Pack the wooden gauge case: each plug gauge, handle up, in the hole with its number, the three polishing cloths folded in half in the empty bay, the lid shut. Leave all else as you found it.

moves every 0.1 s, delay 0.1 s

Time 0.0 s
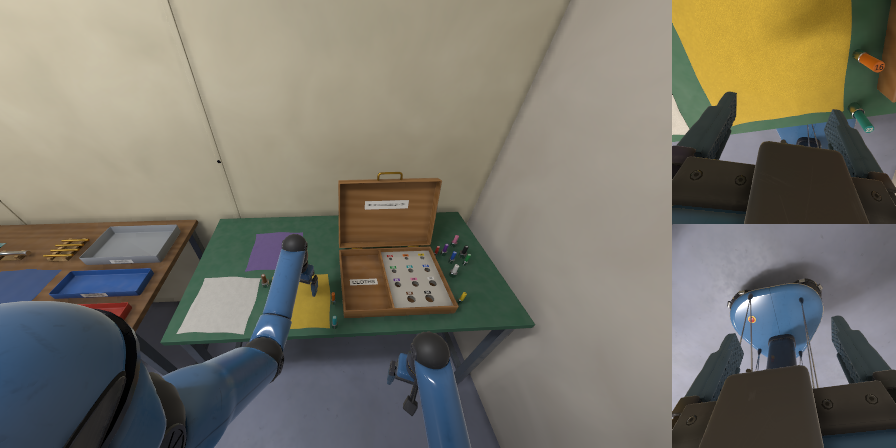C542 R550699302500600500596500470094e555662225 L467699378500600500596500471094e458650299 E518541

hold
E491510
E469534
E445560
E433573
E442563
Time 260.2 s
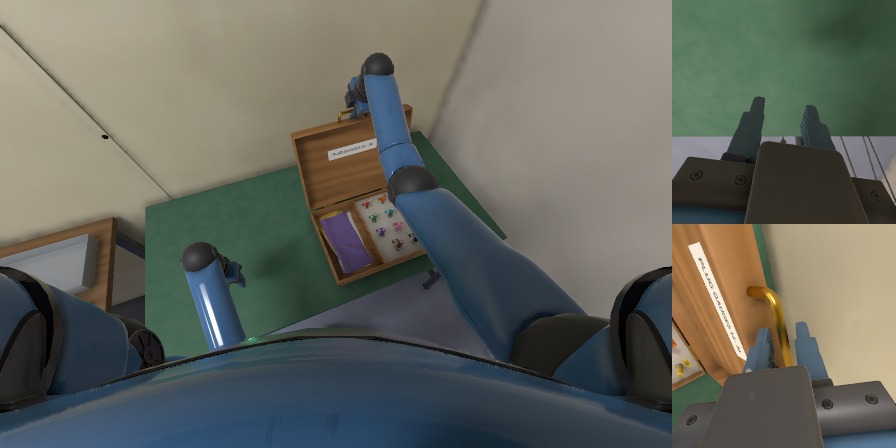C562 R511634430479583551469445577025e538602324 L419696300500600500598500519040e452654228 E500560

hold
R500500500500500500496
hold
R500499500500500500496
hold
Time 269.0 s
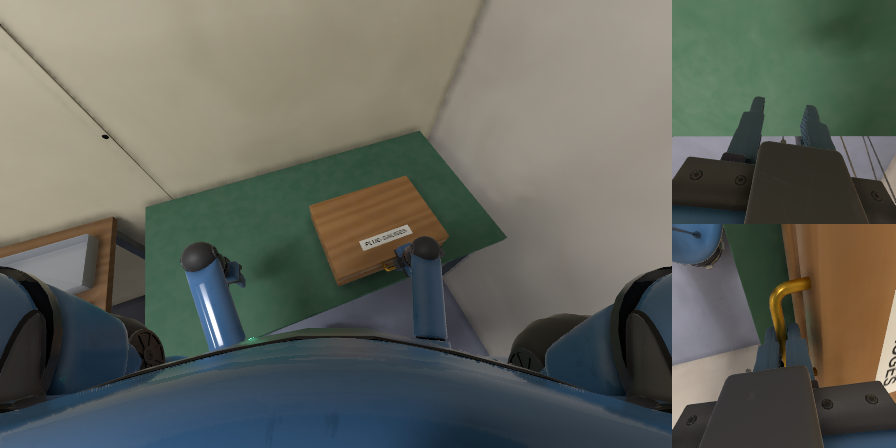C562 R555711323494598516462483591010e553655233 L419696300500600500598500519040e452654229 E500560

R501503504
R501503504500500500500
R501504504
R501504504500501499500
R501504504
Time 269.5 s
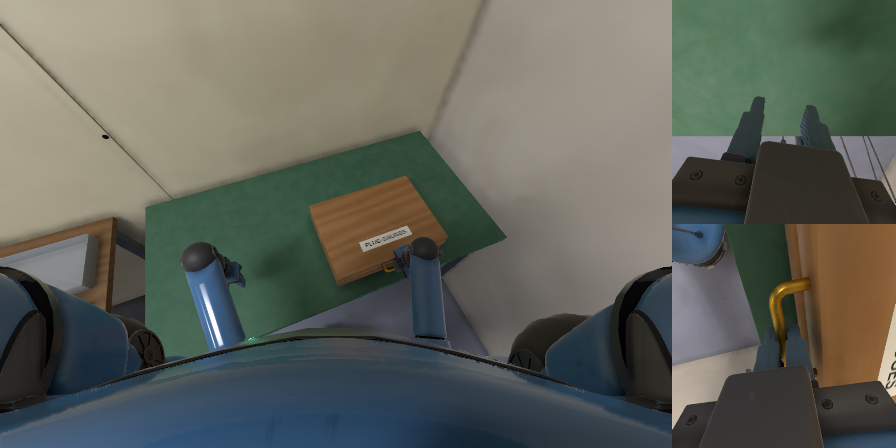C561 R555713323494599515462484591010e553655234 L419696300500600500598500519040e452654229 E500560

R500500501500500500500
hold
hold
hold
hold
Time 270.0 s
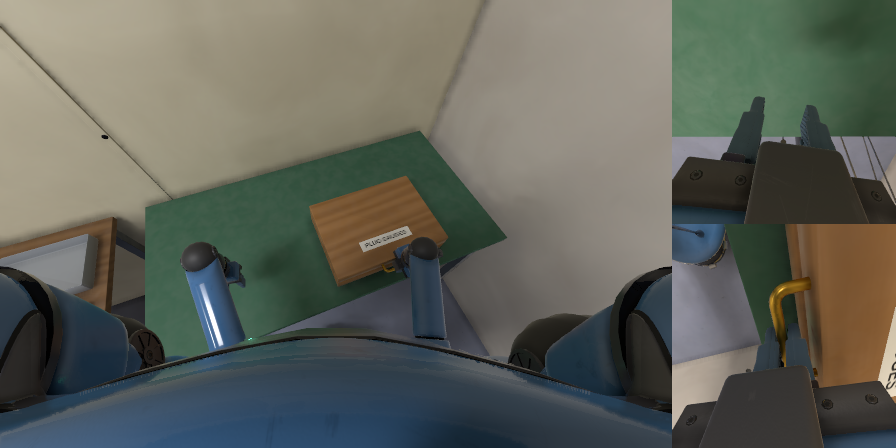C562 R555713322495599515462484591010e553655233 L419696300500600500598500519040e452654228 E500560

hold
R500500501500500500510
hold
hold
hold
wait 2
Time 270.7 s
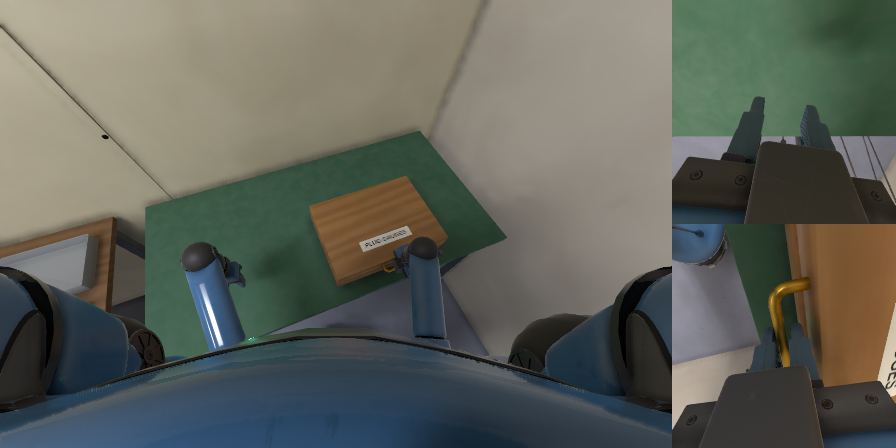C562 R555713322495599515462484591020e553655234 L419696300500600500598500519040e452654228 E500560

hold
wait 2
R500494499
R501486498
R502479497
R501475497500501500513
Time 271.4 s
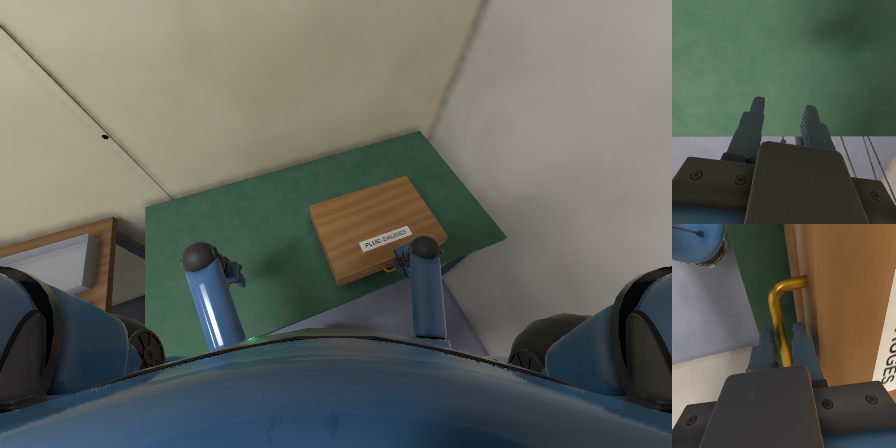C562 R556708322495599515462484591020e553655233 L419696300500600500598500519040e452654228 E500560

R501473499501503501500
R500473501501506501530
R500473504501509501500
R500473506502511501520
R500478505502510501500
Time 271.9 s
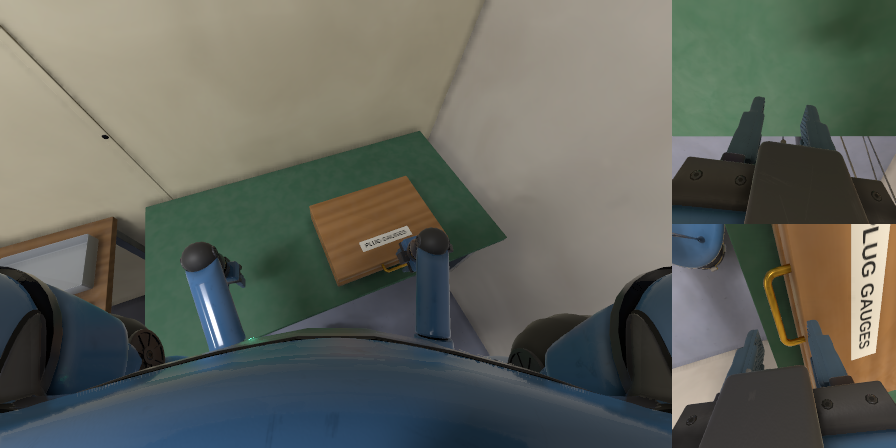C562 R556693323495598519475481595060e553655235 L419696300500600500598500519040e452654228 E500560

R499484503501507500500
hold
R500498500
hold
hold
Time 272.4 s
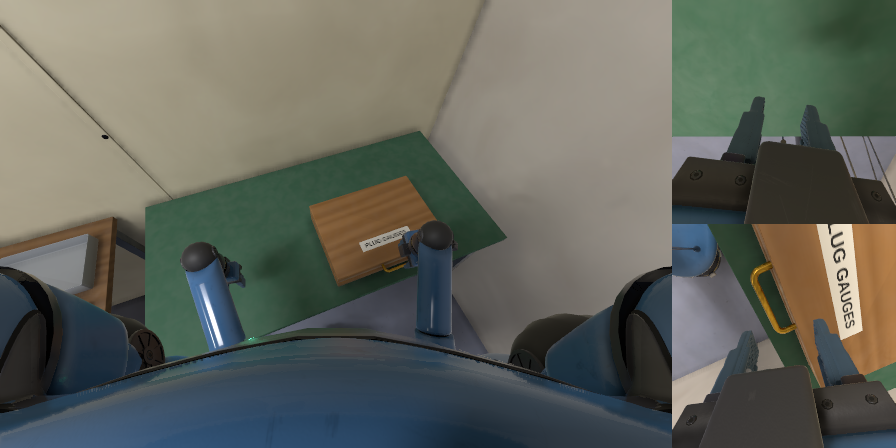C562 R556688323496598520481480596060e554655236 L419696300500600500598500519040e452654228 E500560

hold
hold
hold
hold
hold
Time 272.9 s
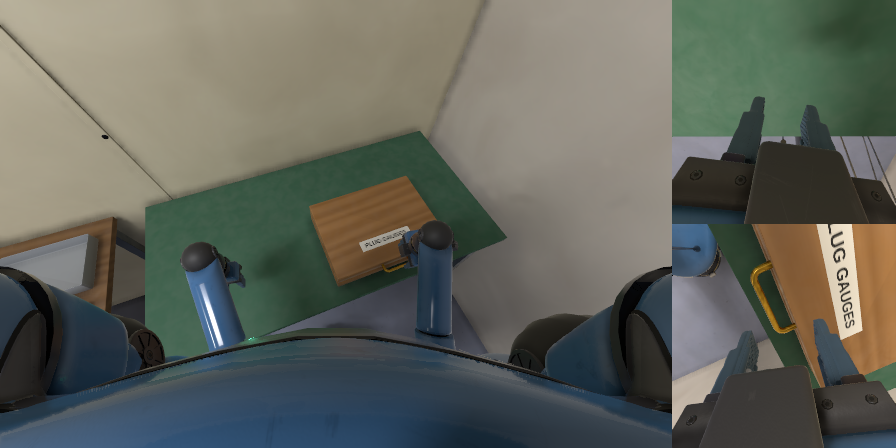C562 R556688324496598520481480596060e554655236 L419696300500600500598500519040e452654228 E500560

hold
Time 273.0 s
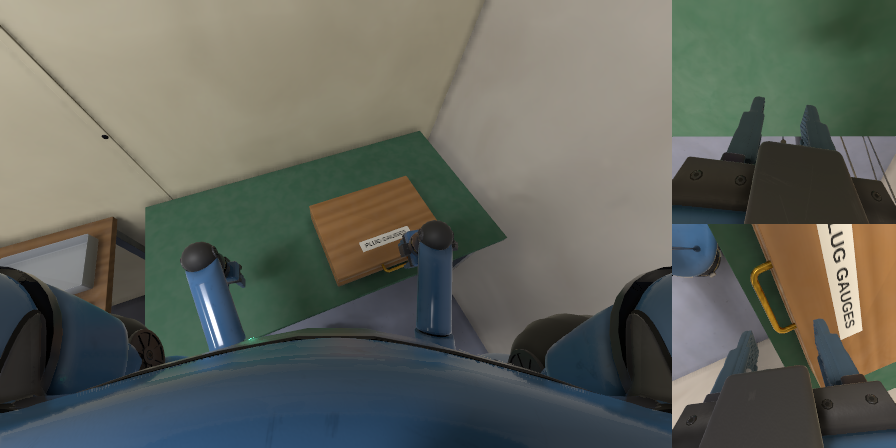C562 R556688324496598520481480596060e554655236 L419696300500600500598500519040e452654228 E500560

hold
hold
hold
hold
R500499500
hold
hold
hold
hold
R500500500
done
